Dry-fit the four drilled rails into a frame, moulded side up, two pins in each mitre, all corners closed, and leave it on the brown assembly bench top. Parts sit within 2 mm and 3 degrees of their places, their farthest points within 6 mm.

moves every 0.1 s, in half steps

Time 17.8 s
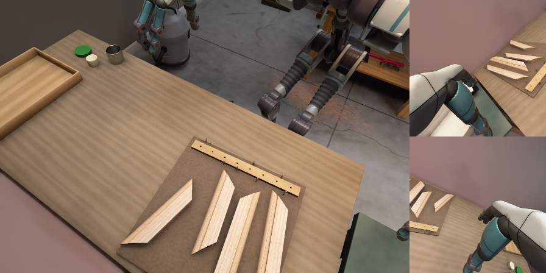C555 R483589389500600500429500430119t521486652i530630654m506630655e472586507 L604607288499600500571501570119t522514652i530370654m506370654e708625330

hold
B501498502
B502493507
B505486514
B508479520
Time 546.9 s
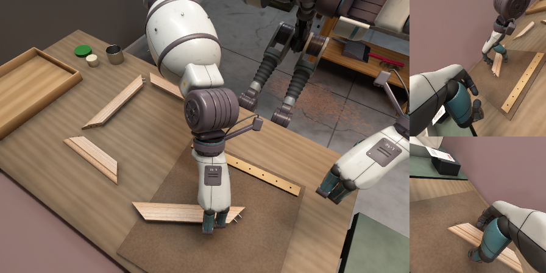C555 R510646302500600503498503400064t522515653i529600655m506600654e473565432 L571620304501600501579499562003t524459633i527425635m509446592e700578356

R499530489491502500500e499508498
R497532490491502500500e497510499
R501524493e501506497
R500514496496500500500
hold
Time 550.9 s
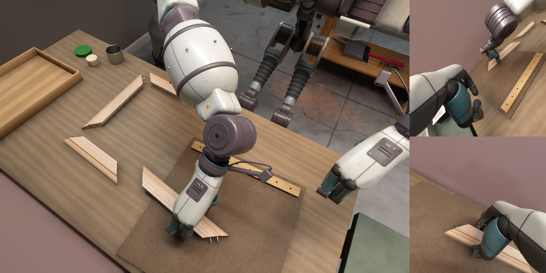C555 R498653294498600498430497429041t521524653i530585655m506587655e481573422 L571620304501600501579499562003t524459633i527425635m509446592e700578356

R461502496499546503500
R462502498501548502500
R462502498501548502500
R462502501499546503500e536512474
R459502504499546503500e536512471
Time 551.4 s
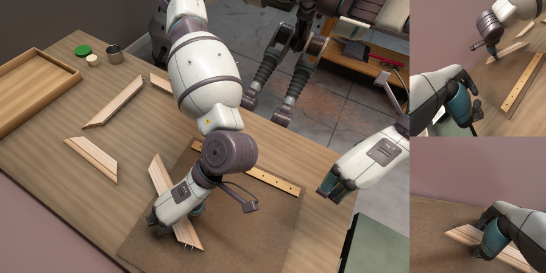C555 R488653293498600498407497464041t521524653i530585655m506587655e489576415 L571620304501600501579499562003t524459633i527425635m509446592e700578356

R458502507501546502500t503515498m500495498e536518474
R457502505501546502500e541522471
R459506509501546502500
R459502509499546503500e535540472
R461504512499546503500e534552470
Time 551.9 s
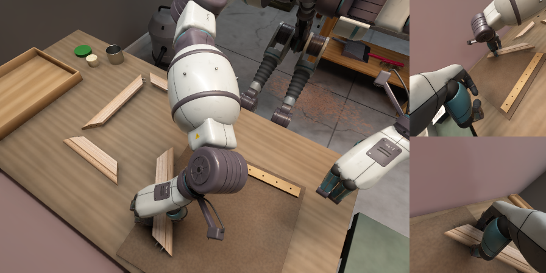C555 R478653295498600500400498500041t521525653i530585655m505587654e498583409 L571620304501600501579499562003t524459633i527425635m509446592e700578356

R460504519501544502500e529554475
R464504538502534504500e494520501
R468504559501524502500e449488528
R475504580501516502500e418470550
R483504594503514501500e409468563
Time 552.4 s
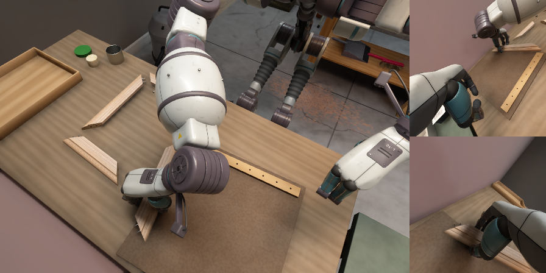C555 R469653307497600500405497531041t522525654i530585655m505587654e491585412 L572620304500600501579499562003t524459633i527425635m509446592e700578356

R490504599502518499500e415472565
R497506598502522499500e426482561
R499506590502522499500e441486551
R502508579504520498500t500514497i500490498m501495499e460480540 Le500500500
R501508564504518498500t499506499i500494499m500498500e479470528
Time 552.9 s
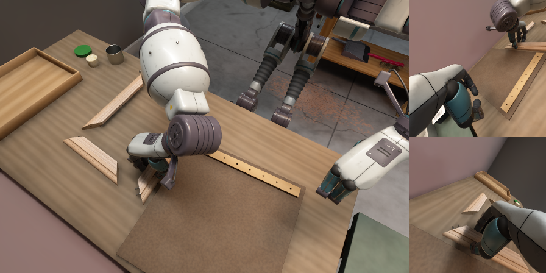C555 R468653328496600500411497546031t523531653i530582654m506584653e473578427 L571620304501600501579499562003t524459633i527425635m509446592e700578356

R501510552504514500500t499503500i500496500m500499501e486478519
R501514536504510500500i500496499m500499500
R501518522t499504499
R500518512t499507499i500494499m500496499
R498516505503502501500
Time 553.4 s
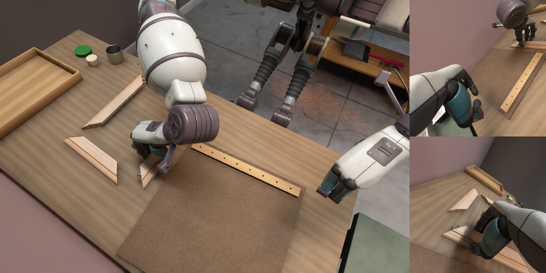C555 R468654339497600501416497554032t523531653i530582654m506584654e469575432 L572620305501600501579499562003t524459633i527425635m509446592e700578356

Rt500509499i500493499
hold
Rt500511498i499492498m500496499
hold
Rt500512498i499491498m500495499
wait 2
R499510498
R497504499
R494504501503500501500
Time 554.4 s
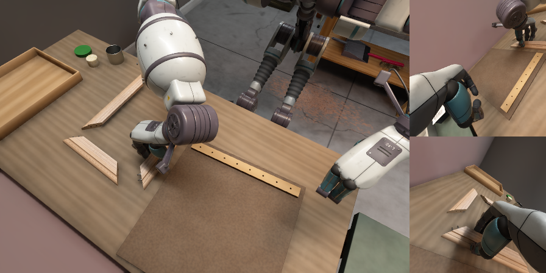C555 R468653339497600501416497555031t522530653i529581655m505583655e469575432 L571620305501600501579499562003t524459633i527425635m509446592e700578356

R487504505
R475504509501502502500
R467506514501504502500
R462506514
R464506513502504499500
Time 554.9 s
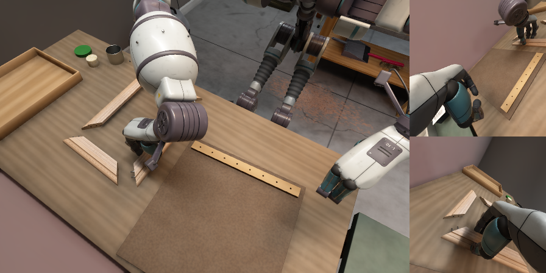C555 R462653341497600501417497556031t521530653i529580655m505583655e467576434 L571620305501600501579499562003t524459633i527425635m509446592e700578356

R472506511e493498508
R480506509501502502500
hold
hold
hold
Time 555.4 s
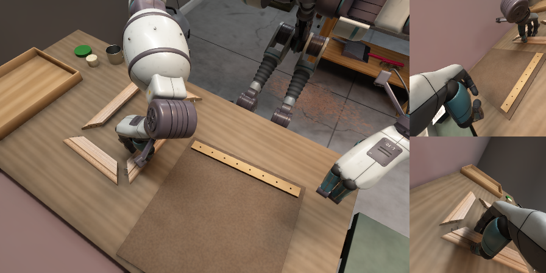C555 R458653342497600501418497558031t521530653i529580655m505583655e465575436 L572620304501600501579499562003t524459633i527425635m509446592e700578356

R498502501t502510498i500495498m500497499
R498500501t501503500i500498500m500499500
R497500499t500499500i500501500m500501500
hold
Rt500499500i500501500m500501500
Rt500499500i500501500m500502500
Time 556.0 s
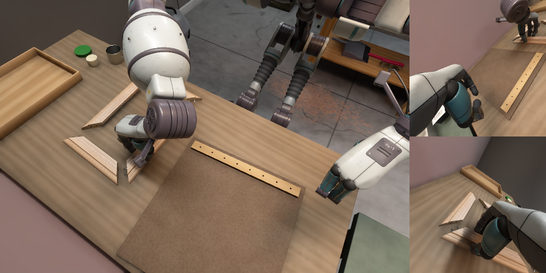C555 R457653343497600502418497558033t521529653i529581655m505584655e465575436 L571620304501600501579499562003t524459633i527425635m509446592e700578356

Rt500496500i500503500m500504500
Rt500492500i500508500m500507500
Rt500489500i500512500m500509500
Rt500489500i500513500m500510500
Rt500494500i500509500m500508500
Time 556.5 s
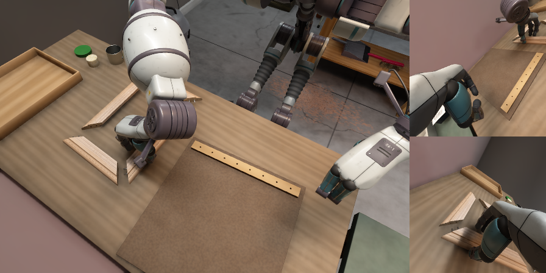C555 R457653342497600502418496558058t521517653i529595655m505595655e466575436 L571620304501600501579499562003t524459633i527425635m509446592e700578356

Rt501499500
Rt501502500 Li500499500
Lt500503503i499496504m499500503
Rt500501500 Lt500514513i497482515m499500518
Lt501532520i499463519m497480546
Lt500546515i500455512m497441556
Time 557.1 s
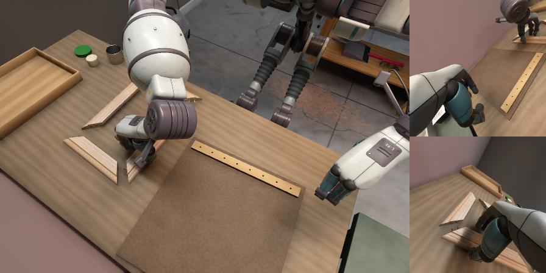C555 R457653342497600502418496558060t521518653i530598655m505598655e466575436 L571620304501600501579499562028t524473647i524405651m508445614e700578356

Lt498539505i505468503m498428540
Lt497524499i505486499m500446515
Li504493499m501474501
hold
hold
